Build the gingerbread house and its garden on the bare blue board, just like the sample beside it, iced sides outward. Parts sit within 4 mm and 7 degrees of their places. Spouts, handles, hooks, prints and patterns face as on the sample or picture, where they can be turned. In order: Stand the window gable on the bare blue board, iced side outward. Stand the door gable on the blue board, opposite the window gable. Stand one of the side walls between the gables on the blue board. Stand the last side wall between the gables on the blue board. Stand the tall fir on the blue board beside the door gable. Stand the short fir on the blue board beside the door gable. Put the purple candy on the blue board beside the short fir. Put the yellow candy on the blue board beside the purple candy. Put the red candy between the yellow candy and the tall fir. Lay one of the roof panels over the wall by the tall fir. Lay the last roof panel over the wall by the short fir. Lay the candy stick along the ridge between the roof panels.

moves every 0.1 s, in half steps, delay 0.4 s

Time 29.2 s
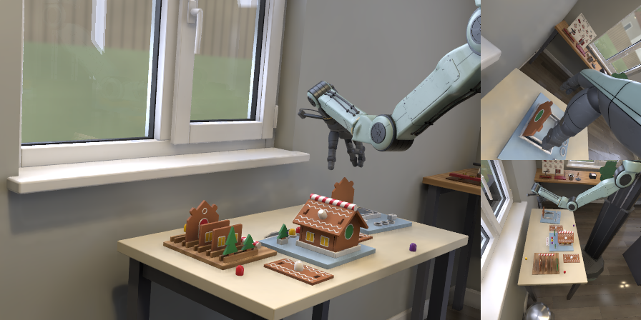C509 R592579758513598488576498565112t520492648i531624650m508623650r487549579e605542669

R442492417508474507500t500511500i500490500m500489500
R446494420508468507500t500511500i500490500m500489500
R447498421509466509500t500510500i500490500m500489500
R448498423507466510500t500509500i500489500m500489500
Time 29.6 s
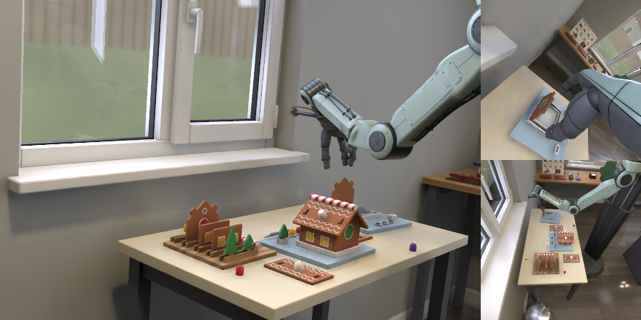C509 R584577748513599491572497570087t520505649i531611650m508611650r487549579e604548661

R448500425505466511500t500508500i500489500m500489500
R448500428506466513500t500508500i500489500m500489500
R448500428506468513500t500509500i500489500m500489500
R448500429503468512500t500510500i500489500m500490500
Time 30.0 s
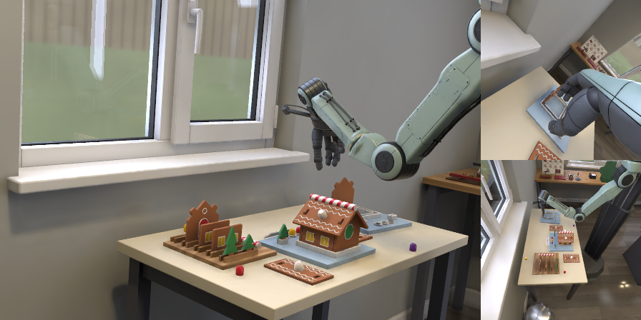C509 R570576728507600502552494585056t520520649i531596650m508595650r487549579e606560642

R447500430503466512500t500509500i500494500m500495500
R443498432502466514500t500504500i500494500m500495500
R443498432501466515500i500498500m500499500
R442498435500466513500t500503499i500496499m500497499
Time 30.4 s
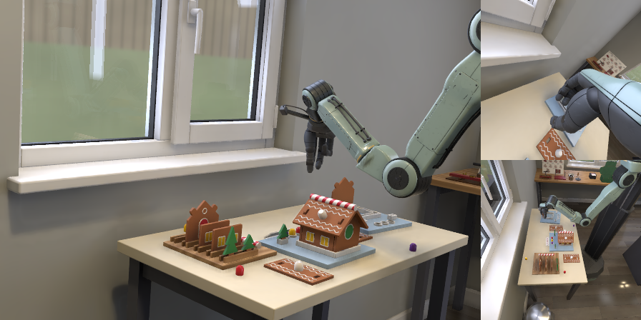C509 R558575712498600508529493595032t520531649i531582650m508581650r487549579e611566630

R443496436500466513500t500501500i500498500m500498500
R441496437498466514500t500503499i500498499m500498499
R441496437496468515500t500507498i499496499m500497499r500500498
R439496438496468515500t499500500i500501500m500499500r500500501
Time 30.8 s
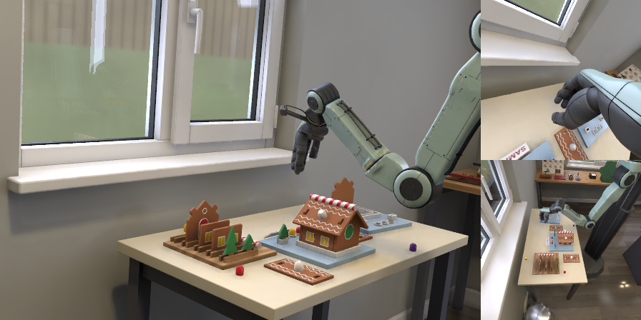C509 R545575697486599508504493600020t520537649i531575650m508576650r487549579e616570622

R438496441495466513500i500501501m500500501
R437498442494466514500m500501501
R435500443492466515500
R435504443493466512500
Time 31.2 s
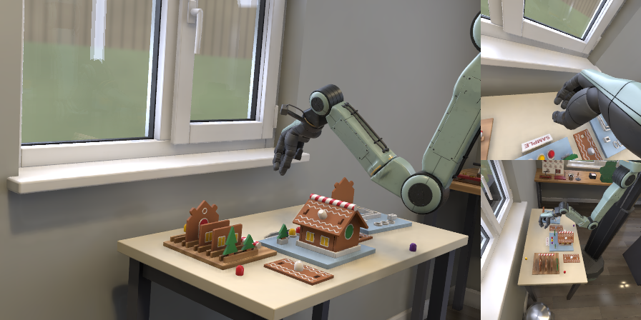C509 R531574683475597502480492598011t520542647i530572649m508573649r487549578e618571618

R435506443492466511500
R433510443490466511500
R428516443490468511500
R426518442491472509500
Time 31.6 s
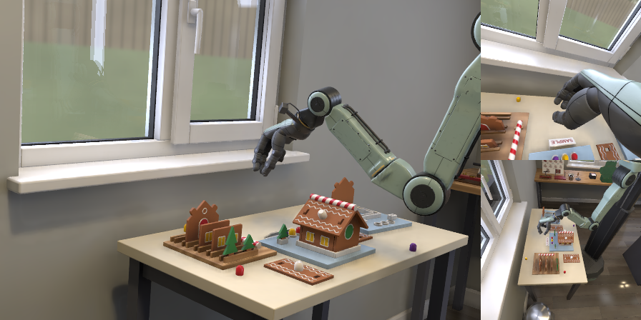C509 R517573669466594490456493589016t519539648i531573650m508573650r487549580e617571617

R431520444492480506500
R438520450494488505500
R450520460497492504500
R461518470498496501500
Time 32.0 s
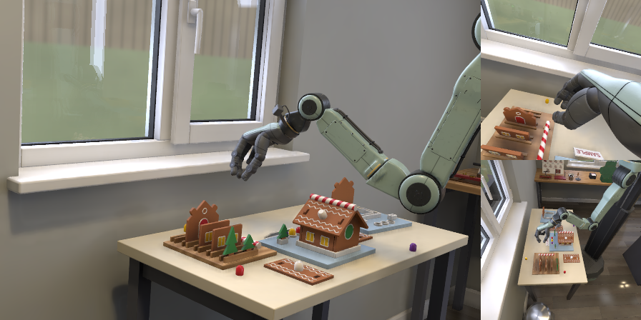C509 R504575657464591478438494578016t519539648i531573650m508573650r487549580e614570617

R474516483
R485516492
R494514496
R496510497
